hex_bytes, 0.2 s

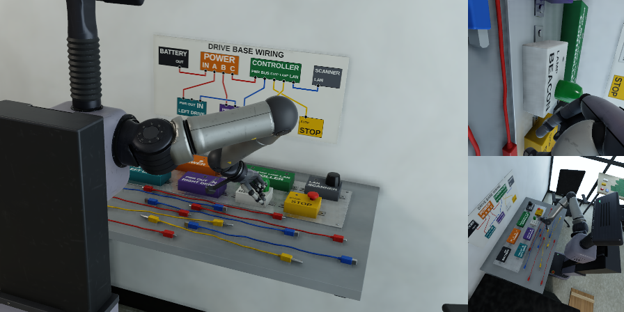R 122 682 1327, 65 72 -23, 26 8 96, 8, tips 13 22 103, 14 50 103, 5 37 61, -8 34 54. Base. Camera 735, 2 38 92, 100 -5 0

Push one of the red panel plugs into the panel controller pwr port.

7ED80280F800800800E727F980F7FD7FF7FD80580B8007FF7F68007FF800800800
